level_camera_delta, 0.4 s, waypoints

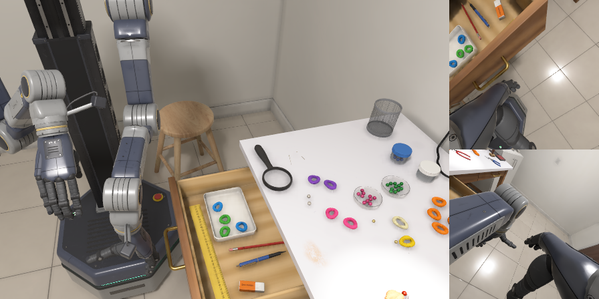R -328 565 502, 0 100 0, 26 0 -97, 96, tips 15 -12 123, 21 106 124, 4 106 125, -13 107 122, -28 104 102. L -253 745 424, -65 74 -18, -71 -67 -20, 96, tips 15 30 112, 21 -123 112, 4 -124 114, -13 -124 110, -29 -119 90. Camera 806, 0 66 75, 100 0 0

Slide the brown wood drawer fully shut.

R501500500 L509500502500500499500t499500500i500499500m500500500r500500500l500499499
